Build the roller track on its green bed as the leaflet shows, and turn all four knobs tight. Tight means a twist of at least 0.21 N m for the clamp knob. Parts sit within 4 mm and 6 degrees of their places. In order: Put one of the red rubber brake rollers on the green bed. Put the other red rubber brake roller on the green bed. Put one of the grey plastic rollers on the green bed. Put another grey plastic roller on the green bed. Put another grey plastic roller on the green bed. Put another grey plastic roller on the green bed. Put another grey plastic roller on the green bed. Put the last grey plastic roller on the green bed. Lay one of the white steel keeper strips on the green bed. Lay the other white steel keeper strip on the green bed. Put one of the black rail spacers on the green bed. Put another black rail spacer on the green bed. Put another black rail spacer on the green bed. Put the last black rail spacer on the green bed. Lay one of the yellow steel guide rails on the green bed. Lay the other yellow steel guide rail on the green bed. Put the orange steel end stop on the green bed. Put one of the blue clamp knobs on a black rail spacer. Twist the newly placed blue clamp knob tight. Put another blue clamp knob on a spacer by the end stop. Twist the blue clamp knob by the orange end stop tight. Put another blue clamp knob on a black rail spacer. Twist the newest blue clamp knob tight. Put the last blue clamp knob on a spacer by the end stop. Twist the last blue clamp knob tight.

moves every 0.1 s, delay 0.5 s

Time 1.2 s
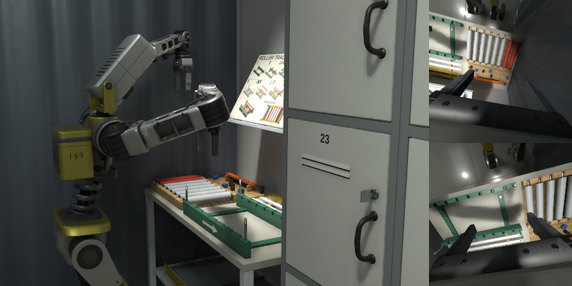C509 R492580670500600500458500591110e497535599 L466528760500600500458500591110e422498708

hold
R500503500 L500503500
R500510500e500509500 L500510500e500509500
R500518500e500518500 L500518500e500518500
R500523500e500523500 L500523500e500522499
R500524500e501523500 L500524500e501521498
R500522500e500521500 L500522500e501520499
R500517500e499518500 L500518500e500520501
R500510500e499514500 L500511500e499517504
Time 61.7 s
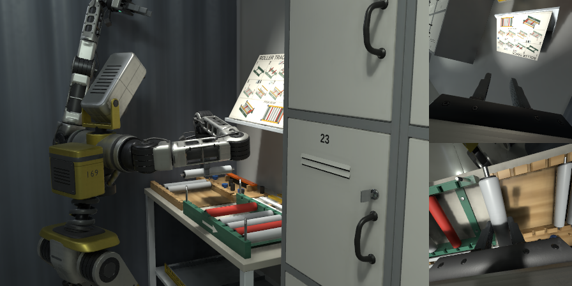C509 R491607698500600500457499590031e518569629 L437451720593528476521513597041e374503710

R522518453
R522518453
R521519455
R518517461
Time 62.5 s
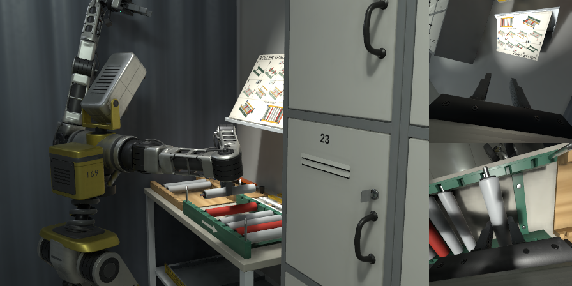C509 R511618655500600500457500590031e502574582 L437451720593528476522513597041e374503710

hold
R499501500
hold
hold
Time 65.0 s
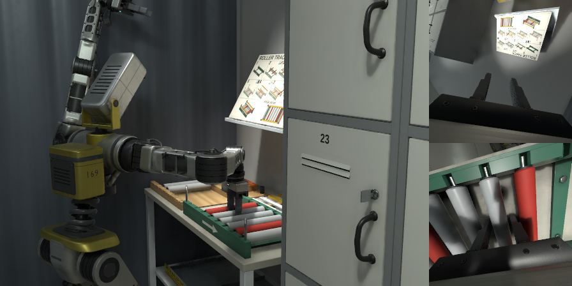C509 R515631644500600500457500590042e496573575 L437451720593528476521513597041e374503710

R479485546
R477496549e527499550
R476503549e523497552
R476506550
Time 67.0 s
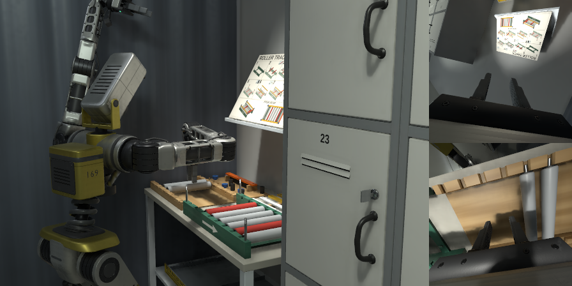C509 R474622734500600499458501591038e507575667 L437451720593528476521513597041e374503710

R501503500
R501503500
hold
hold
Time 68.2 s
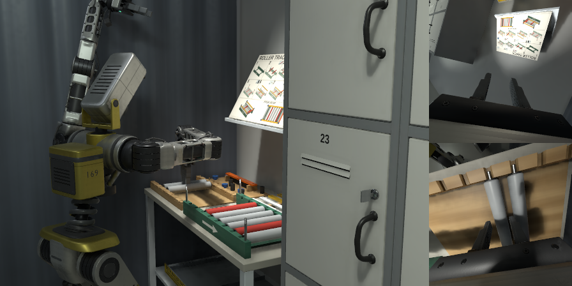C509 R468628749500600500457500590038e495578682 L437451720593528476521513597041e374503710

hold
hold
R500500500
R500500500500500500462
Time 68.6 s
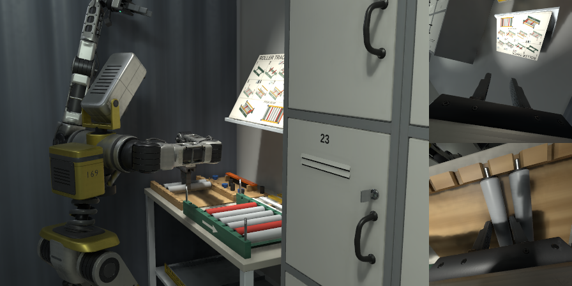C509 R468635749500600500457500591038e494581682 L437451720593528476521513597041e374503710

hold
hold
hold
R500499500
R500491500
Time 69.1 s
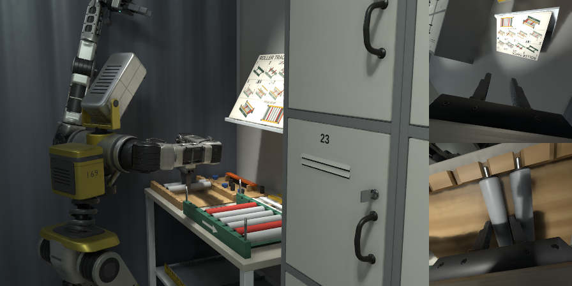C509 R468635749500600500457500590031e495581682 L437451720593528476521513597041e374503710

R501481498
R504472491
R508468482
R513468472
R517470465
R519474460
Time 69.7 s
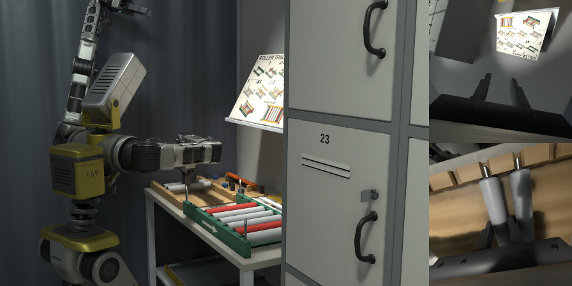C509 R468633749500600500457500590031e495579682 L437451720593528476521513597041e374503710

R519477458
R520480457
R520482456e519484457
R521484456e517483453
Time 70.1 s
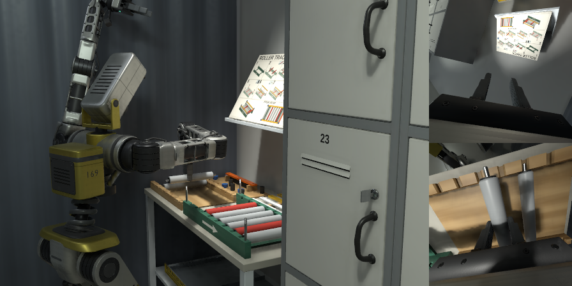C509 R472619739500600500457500590031e503573672 L437451720593528476522513597041e374503710

R521485455
R521488455
R521492455
R521499454
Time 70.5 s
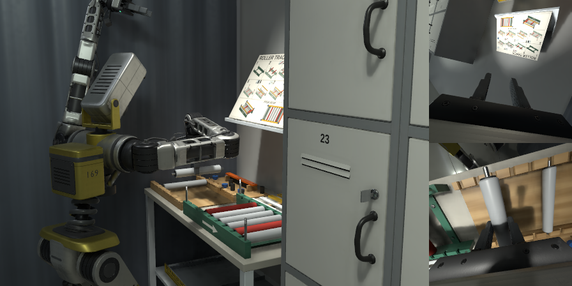C509 R480610721500600500457500590031e513569655 L437451720593528476522513597041e374503710

R521507455
R520518457
R518526461
R516530466
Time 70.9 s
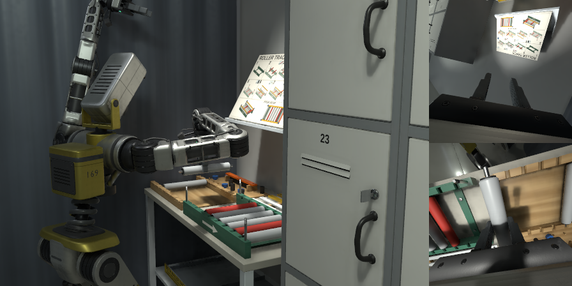C509 R489604701500600500457500590031e518567634 L437451720593528476522513597041e374503710

R514531470
R510526478
R506519486
R503512493
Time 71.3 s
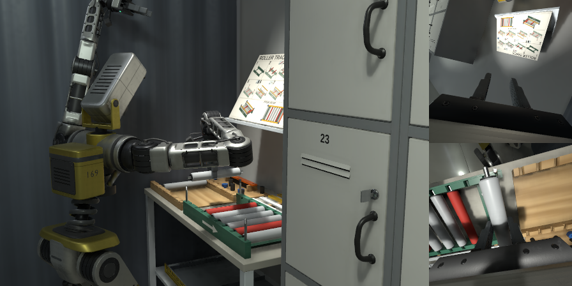C509 R498609682500600500457500590031e516572611 L437451720593528476522513597041e374503710

R501506498
R500503500
hold
R500500500
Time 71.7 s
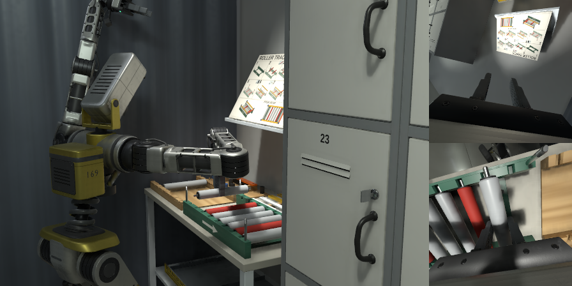C509 R503621670500600500457500590031e512575598 L437451720593528476522513597041e374503710

hold
hold
R500504500
R500509500
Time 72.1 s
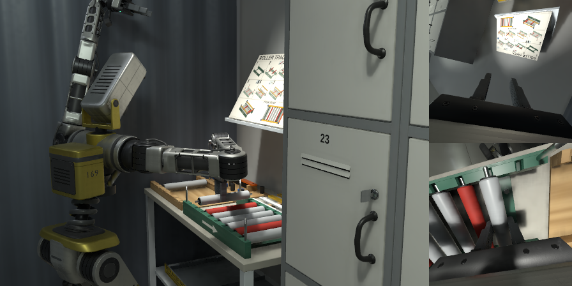C509 R504624669500600500457500590031e512576598 L437451720593528476521513597041e374503710

R500513500
R500513500
R500511500
R500508500
R500504500
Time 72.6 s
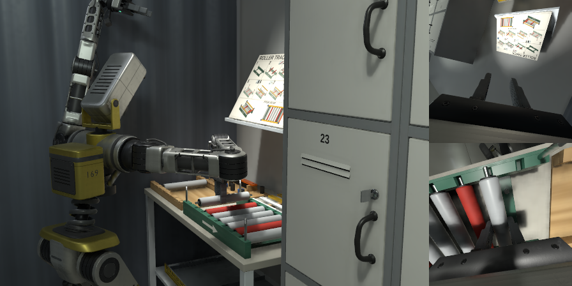C509 R504627669500600500457500590031e512576597 L437451720593528476521513597041e374503710

R500501500
hold
hold
R500500500500500500511
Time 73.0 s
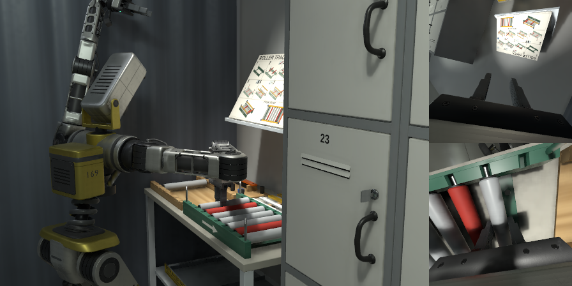C509 R504632669500600500457500590031e512577597 L437451720593528476521513597041e374503710

hold
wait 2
R500494500
R500484500
R499472502500500500496
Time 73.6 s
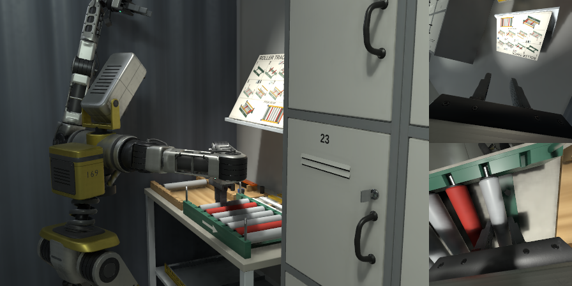C509 R504632669500600500457500590042e512577597 L437451720593528476521513597041e374503710

R496463506e504490509
R491462517e508488522
R485468530
R481478540500500500500
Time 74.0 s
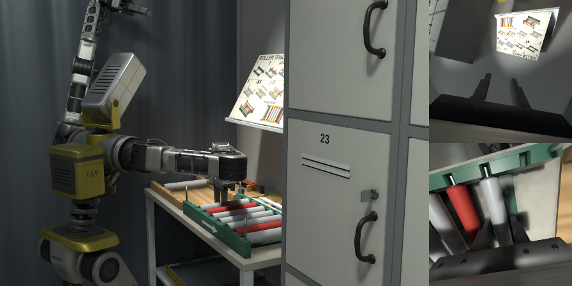C509 R504630669500600500457500590042e512577597 L437451720593528476521513597041e374503710

R479490546
R478500549
R477505549
R477508548
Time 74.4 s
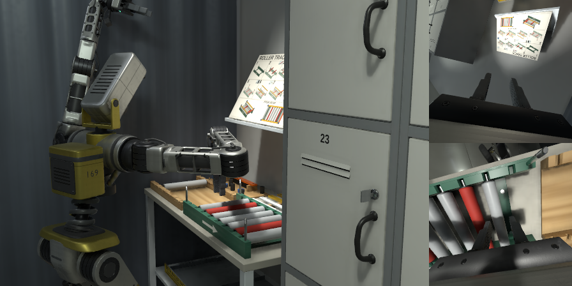C509 R502617672500600500457500591038e514573602 L437451719593528476521513597041e374503710

R478509548e491498552
R478509549
R478509549
R478510548
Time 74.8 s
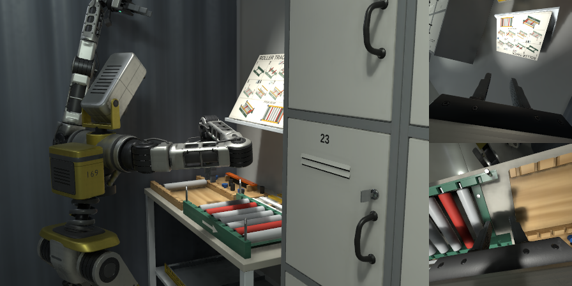C509 R493611692500600500457500591038e518571626 L437451720593528476521513597041e374503710

R478510548
R478510549
R478511549
R479511548
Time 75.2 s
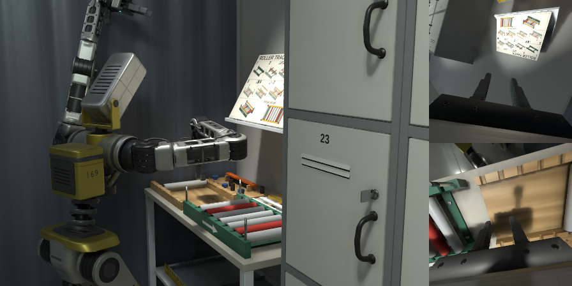C509 R482615716500600500458500591038e513571655 L437451720593528476521513597041e374503711

R480510546
R483509540
R487507531
R492506519
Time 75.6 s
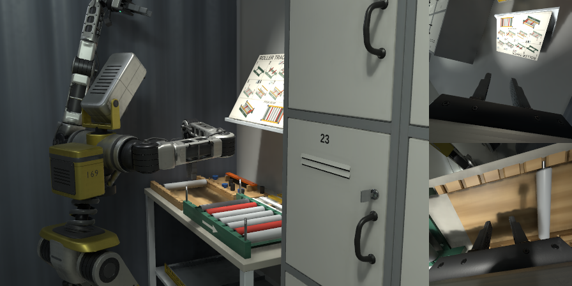C509 R472619738500600500458500591038e501572675 L437451720593528476521513597041e374503711

R498505508
R501504502
R501503500
hold
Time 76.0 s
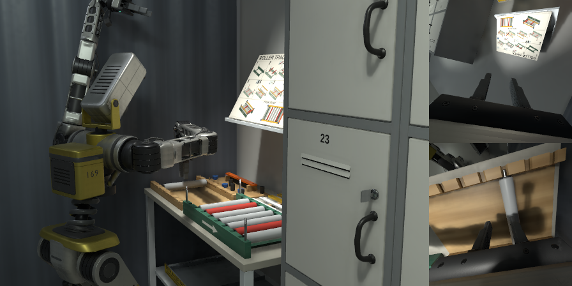C509 R464624756500600499458500591038e486573689 L437451720593528476521513597041e374503711

hold
hold
R500506500
R500513500
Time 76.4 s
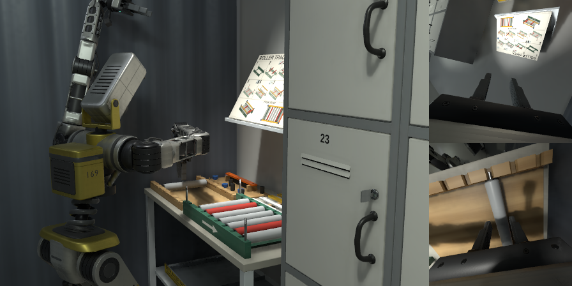C509 R463625760500600500457500591038e484574691 L437451720593528476521513597041e374503711

R500517500
R501517500
R500514500
R500511500
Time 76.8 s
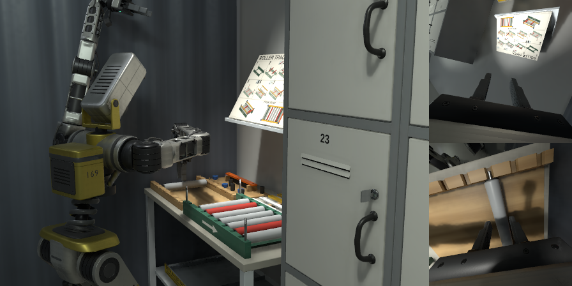C509 R463627760500600500457500591038e484575690 L437451720593528476521513597041e374503711

R500506500
hold
hold
R500500500500500500462
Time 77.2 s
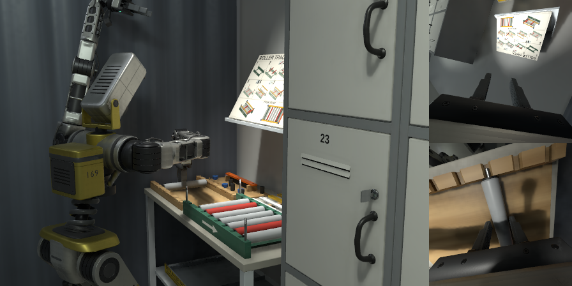C509 R463634760500600500457500591038e484578690 L437451720593528476521513597041e374503711

hold
hold
hold
R500498500
R501488499
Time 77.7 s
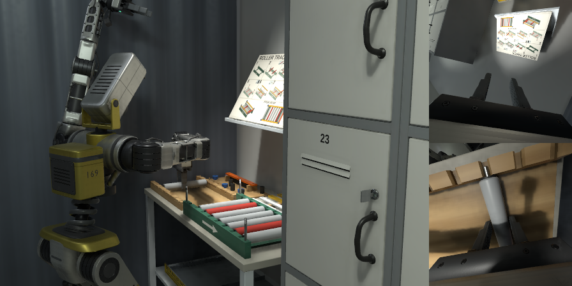C509 R463635760500600500457500590038e484579690 L437451720593528476521513597041e374503711

R502476496
R507466486
R512462475
R516463466
R518466460
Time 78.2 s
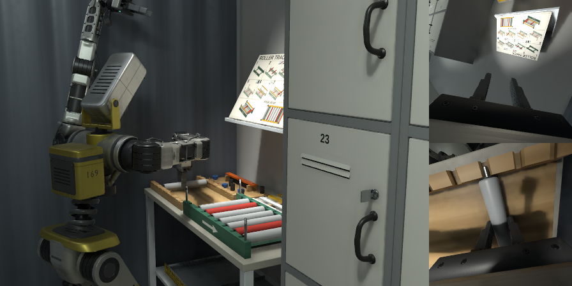C509 R463633759500600500457500590031e484578690 L437451720593528476521513597041e374503711

R520471457
R521475455
R522479453
R522482452e525488456
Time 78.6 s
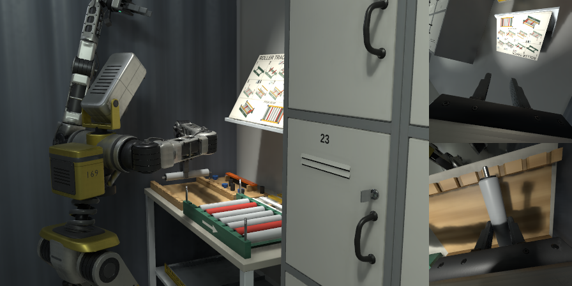C509 R467618750500600501458499591031e494571682 L437451720593528476522513597041e374503711

R522485451e522485451
R523488450e519490449
R523492450
R523494450
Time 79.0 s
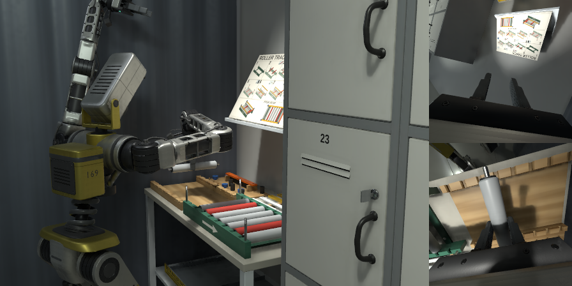C509 R475608733500600501457499591031e504567671 L437451720593528476522513597041e374503711

R523499449
R523504450
R522514454
R519524460
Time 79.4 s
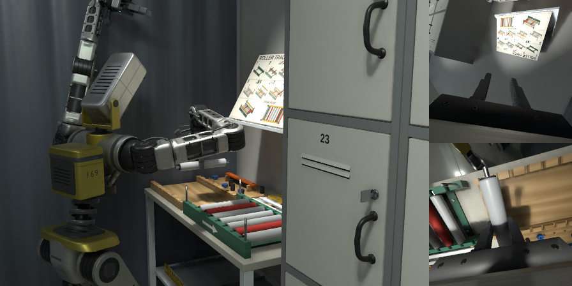C509 R486602708500600501458499591031e515563644 L437451720593528476521513597041e374503710

R512535474
R505540488
R500535499
R498526505e501504503
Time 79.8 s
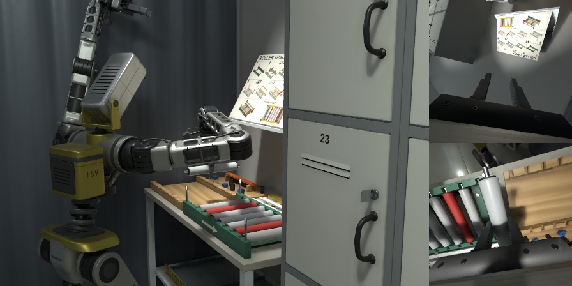C509 R496604687500600501457499590031e517567620 L437451720593528476522513597041e374503710

R498515504
R499506502
R499503500
R500502500
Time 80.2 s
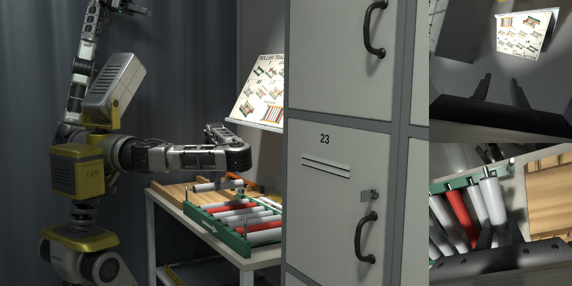C509 R499620680500600500457500590031e516574611 L437451720593528476521513597041e374503710

hold
hold
hold
R500504500
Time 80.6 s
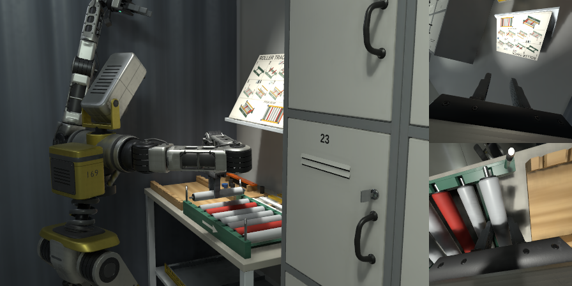C509 R498624681500600500457500590031e516574612 L437451720593528476521513597041e374503710

R500509500
R500512500
R499513500
R500511500
R500508501
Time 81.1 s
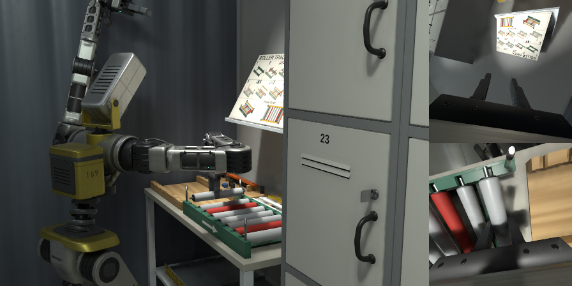C509 R498625681500600500457500591031e516574611 L437451720593528476521513597041e374503710

R500504500
R500501500
hold
hold
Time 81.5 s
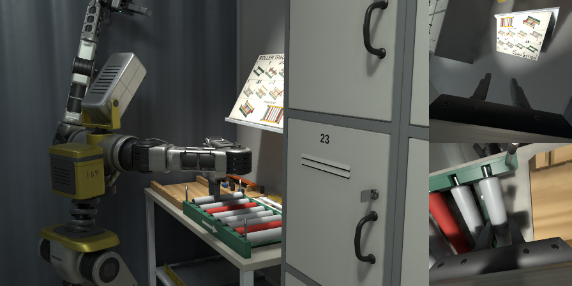C509 R498631681500600500457500590031e516576611 L437451720593528476521513597041e374503710

R500500500500500500511
hold
hold
hold
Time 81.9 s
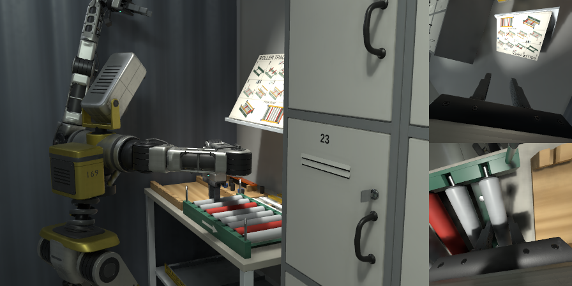C509 R498632681500600500457500591031e516577611 L437451720593528476521513597041e374503710

R500498500
R499489500
R500478499500502500490
R501469498499512500500
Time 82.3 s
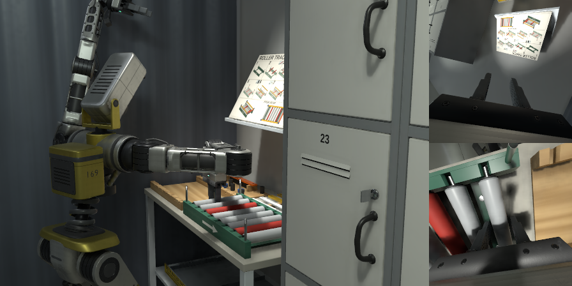C509 R498632681500600500457500591042e516577611 L437451720593528476521513597041e374503710

R502467496497524500500
R504473495496534500500
R506482494495541500500
R507497493495545501500e499496499
R509510494495546501500e499499495
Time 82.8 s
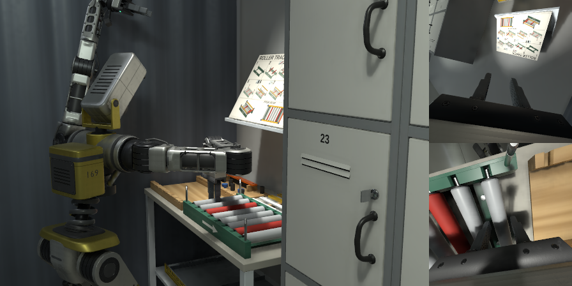C509 R498626681500600500461500592033e516574611 L437451720593528476521513597041e374503710

R517517498496544501500
R526518503497540501500
R537516509498532501500
R546512515498525501500
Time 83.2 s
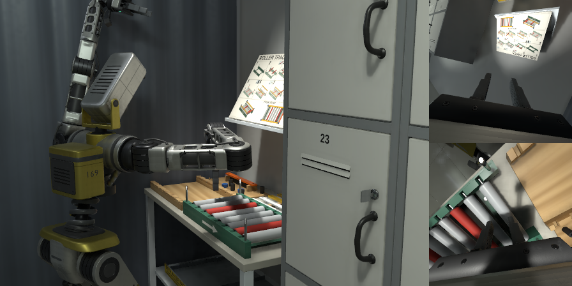C509 R500616679499600495505505600032e517572612 L437451720593528476521513597041e374503710

R550508519499518500500
R550507520500513500500
R549505520500511500500
R547504519500509500500
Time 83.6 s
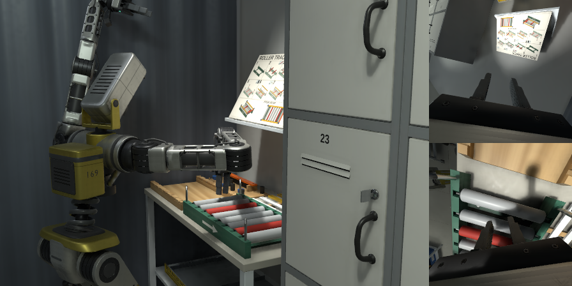C509 R507621678492599492565511575032e516573611 L437451720593528476521513597041e374503710

R537504516501505499500
R526504511501503499500
R514503506
R504504503
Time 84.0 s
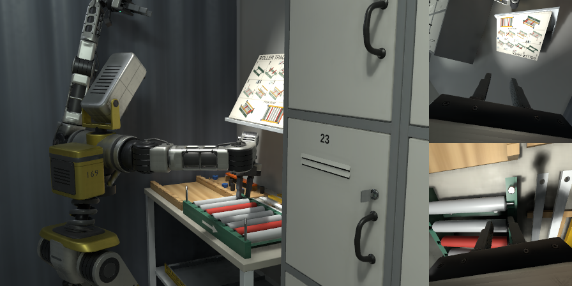C509 R531626686488599493586514549032e518575623 L437451720593528476521513597041e374503710

R500503501
R500502500
R500501500
hold
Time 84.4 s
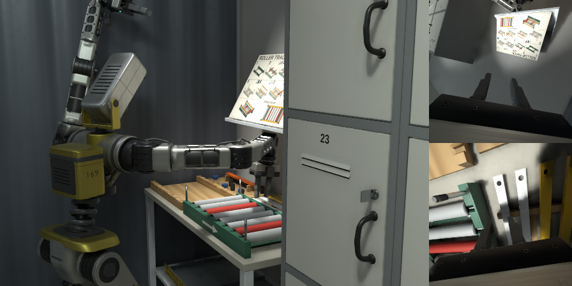C509 R545628692487599494590515542032e518575632 L437451720593528476521513597041e374503710

hold
R502500495
R505500489
R510501480
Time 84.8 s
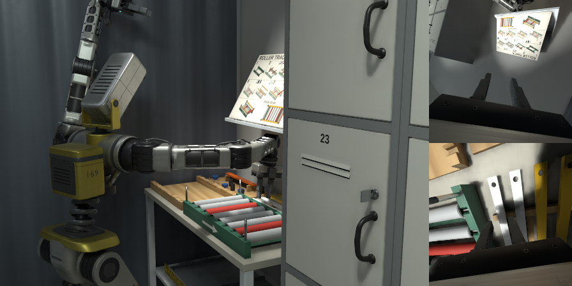C509 R546629692487599494590514542032e518576632 L437451720593528476521513597041e374503710

R514501472e500496480
R517501464
R519501459
R520502458
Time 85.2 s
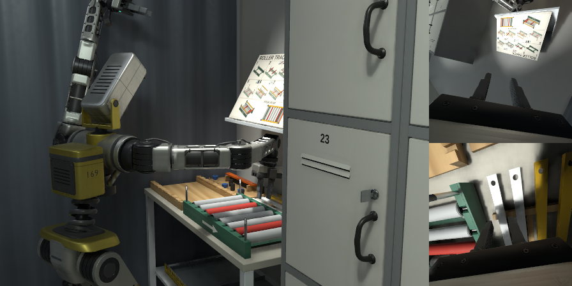C509 R547629690487599494590514542032e518576630 L437451720593528476521513597041e374503710

R520501460
R516501467
R511501476
R507500486
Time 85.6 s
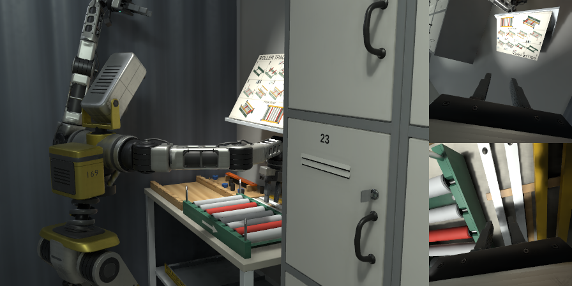C509 R554630675487599494590514542032e518575620 L437451720593528476521513597041e374503710

R504501492
R501504497
R500507499
R500510501
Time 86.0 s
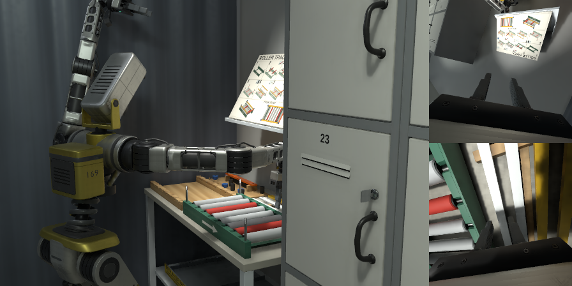C509 R560630660487599495590514542032e517575612 L437451720593528476521513597041e374503710

R500512501
R500511500
R500507500
hold
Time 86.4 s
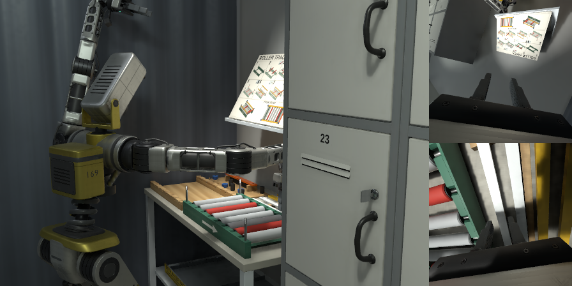C509 R561632658487599494590514542032e516576611 L437451720593528476521513597041e374503710

R500501500
hold
hold
R500500500500500500468
